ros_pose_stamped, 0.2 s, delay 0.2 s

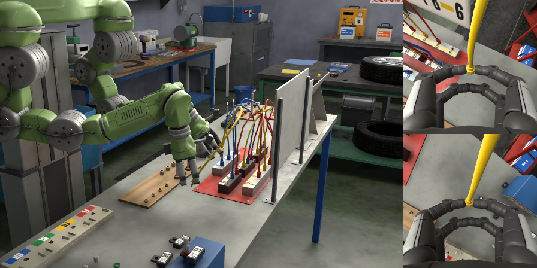R 475 8 171, 13 10 -99, 59 -81 0, 9, tips 19 -13 131, 18 12 131, -18 4 129, -18 -6 129. L 473 214 183, 53 26 -81, 44 -90 0, 9, tips 19 13 130, 18 -12 130, -18 -5 129, -18 6 129. Base. Camera 1016 -972 720, -43 84 -34, 89 46 1
right_pose: {position: {x: 0.4751, y: 0.0081, z: 0.1706}, orientation: {x: -0.948, y: -0.307, z: -0.079, w: 0.028}}
right_gripper: {position: 0.0087}
right_thumb: {thumb_x: 0.0193, thumb_y: -0.0126, thumb_z: 0.1311}
right_index: {index_x: 0.0184, index_y: 0.0122, index_z: 0.1308}
right_middle: {middle_x: -0.0184, middle_y: 0.0036, middle_z: 0.1292}
right_ring: {ring_x: -0.0184, ring_y: -0.0063, ring_z: 0.1289}
left_pose: {position: {x: 0.4728, y: 0.2136, z: 0.1834}, orientation: {x: -0.926, y: -0.215, z: -0.302, w: 0.072}}
left_gripper: {position: 0.0093}
left_thumb: {thumb_x: 0.0191, thumb_y: 0.0135, thumb_z: 0.1298}
left_index: {index_x: 0.0184, index_y: -0.0118, index_z: 0.1301}
left_middle: {middle_x: -0.0184, middle_y: -0.0049, middle_z: 0.1290}
left_ring: {ring_x: -0.0184, ring_y: 0.0055, ring_z: 0.1287}
base: {forward: 0.0000, left: 0.0000, turn_left: 0.000}

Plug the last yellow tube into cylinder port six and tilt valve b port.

right_pose: {position: {x: 0.4729, y: 0.0109, z: 0.1718}, orientation: {x: -0.948, y: -0.307, z: -0.080, w: 0.026}}
right_gripper: {position: 0.0000}
right_thumb: {thumb_x: 0.0192, thumb_y: 0.0066, thumb_z: 0.1175}
right_index: {index_x: 0.0204, index_y: -0.0168, index_z: 0.1068}
right_middle: {middle_x: -0.0184, middle_y: -0.0224, middle_z: 0.1065}
right_ring: {ring_x: -0.0184, ring_y: 0.0200, ring_z: 0.1074}
left_pose: {position: {x: 0.4705, y: 0.2165, z: 0.1838}, orientation: {x: -0.926, y: -0.215, z: -0.303, w: 0.070}}
left_gripper: {position: 0.0000}
left_thumb: {thumb_x: 0.0181, thumb_y: 0.0051, thumb_z: 0.1250}
left_index: {index_x: 0.0174, index_y: 0.0012, index_z: 0.1221}
left_middle: {middle_x: -0.0184, middle_y: 0.0061, middle_z: 0.1218}
left_ring: {ring_x: -0.0184, ring_y: -0.0046, ring_z: 0.1225}
base: {forward: 0.0017, left: -0.0018, turn_left: 0.000}
